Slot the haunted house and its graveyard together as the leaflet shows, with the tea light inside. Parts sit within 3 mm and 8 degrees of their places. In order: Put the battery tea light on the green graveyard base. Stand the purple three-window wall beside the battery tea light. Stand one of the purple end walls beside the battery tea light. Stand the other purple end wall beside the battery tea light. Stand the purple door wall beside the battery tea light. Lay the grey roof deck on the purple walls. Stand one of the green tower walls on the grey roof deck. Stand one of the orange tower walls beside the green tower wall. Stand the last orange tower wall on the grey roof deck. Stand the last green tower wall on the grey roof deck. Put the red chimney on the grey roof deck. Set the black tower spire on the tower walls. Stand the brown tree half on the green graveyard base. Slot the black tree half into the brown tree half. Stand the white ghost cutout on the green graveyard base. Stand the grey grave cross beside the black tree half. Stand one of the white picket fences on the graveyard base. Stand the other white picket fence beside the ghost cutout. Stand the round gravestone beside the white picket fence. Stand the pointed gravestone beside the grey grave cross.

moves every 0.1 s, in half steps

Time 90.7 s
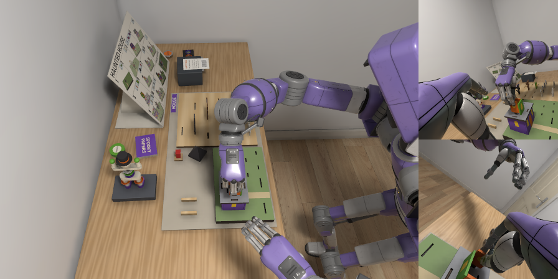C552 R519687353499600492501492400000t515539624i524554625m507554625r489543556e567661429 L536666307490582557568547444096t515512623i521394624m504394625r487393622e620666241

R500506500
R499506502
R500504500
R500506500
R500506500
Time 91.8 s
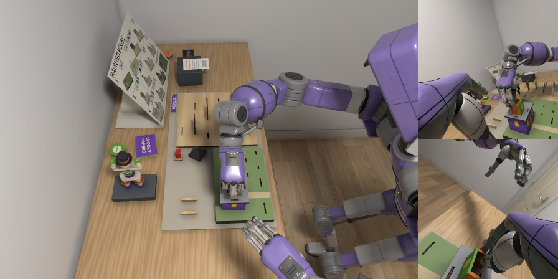C552 R519689353499600492501492400000t515539624i524554625m507554625r489543556e567663430 L536666307490582557568547444096t515512623i521394624m504394625r487393622e620666241

Rt500499500i500501500m500501500
Rt500499500i500501500m500501500
Rt500498500i500502500m500502500
R500500500t500498500i500503500m500503500
Rt500496500i500505500m500505500r500499502
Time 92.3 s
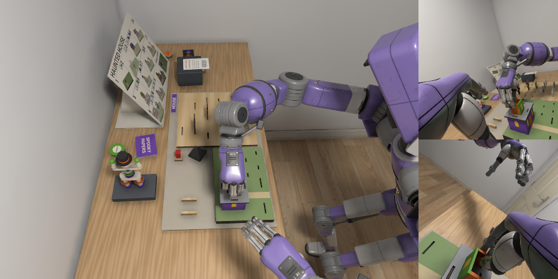C552 R519689353499600493501493400006t515536625i524557625m507557625r489543556e567663430 L536666307490582557568547444096t515512623i521394624m504394625r487393622e620666241

Rr500499505
Rr501499505
Rr501499506
R500496500r500499505
R500480504500502500500r500499504
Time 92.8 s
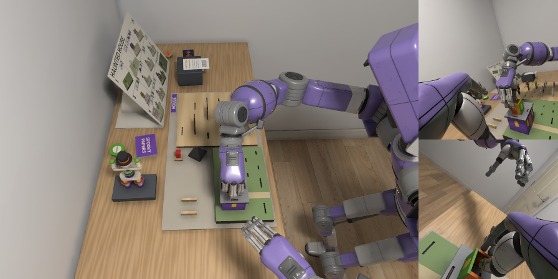C552 R519689353499600493501493400012t515533625i524560626m507561625r490541564e567663430 L536666307490582557568547444096t515512623i521394624m504394625r487393622e620666241

R500462513500506500500t500499500
R496464547500516500500
R494478582500528500500e522486574
R493490602498536499500
R494496603498538499500
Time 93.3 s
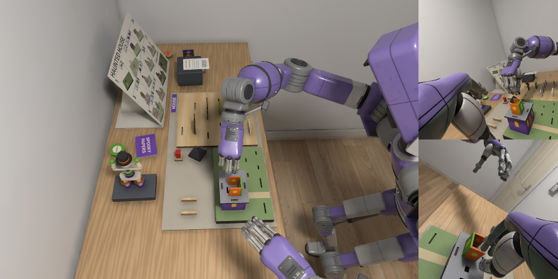C552 R518682368497600493483492402013t515533625i524560626m507561625r490540566e572659443 L536666307490582557568547444096t515512623i521394624m504394625r487393622e620666241

R495502597500538500500
R495504589500536500500
R495506589500538500500e546500568
R495508585500536500500e544498559
R496508583500536500500e546498555
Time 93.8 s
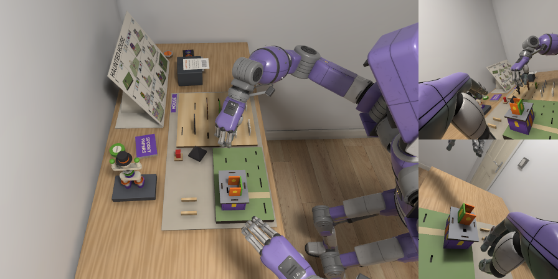C552 R517683393495600493450492414013t515533625i524560626m507561625r490540566e583660462 L536666307490582557568547444096t515512623i521394624m504394625r487393622e620666241

R494510582500538500500
R495510580500538500500
R495508580500538500500
R496514581500538500500
R494514582500538500500
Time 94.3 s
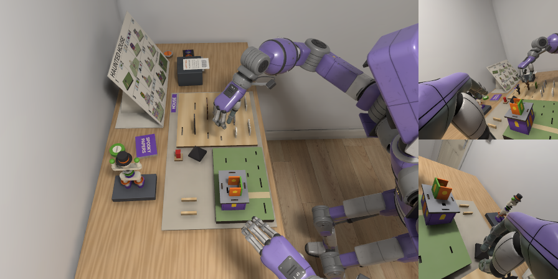C552 R515686414493600495423491436013t515533625i524560626m507561625r490540566e595661474 L536666307490582557568547444096t515512623i521394624m504394625r487393622e619666241

R495514580500536500500e539500529
R495516585500538500500e540498527
R495518585500538500500
R494522587500538500500
R493528588500538500500
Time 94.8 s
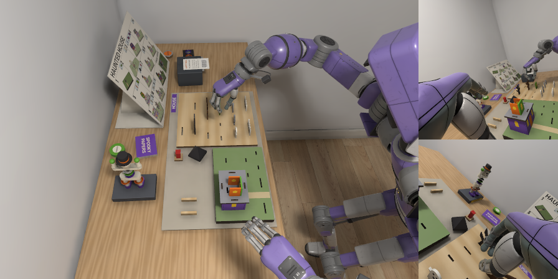C552 R513692439491600497405491469013t515533625i524560626m507561625r490540566e604663481 L536666307490582557568547444096t515512623i521394624m504394625r487393622e620666241

R494530591500538500500
R495534588500534500500
R495540580502530501500
R495540554502522501500
R497538532501516498500e507500504
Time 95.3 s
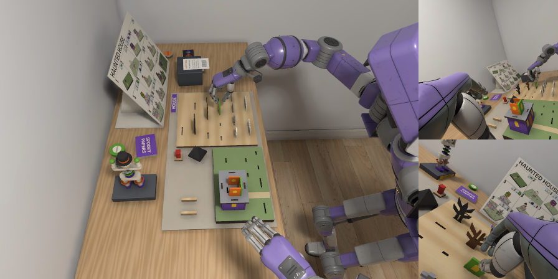C552 R512701458491600500401491495013t515533625i524560626m507561625r490540566e611666484 L536666307490582557568547444096t515512623i521394624m504394625r487393622e620666241

R500522513500508500500e502500501
Re502500501
hold
hold
hold
hold
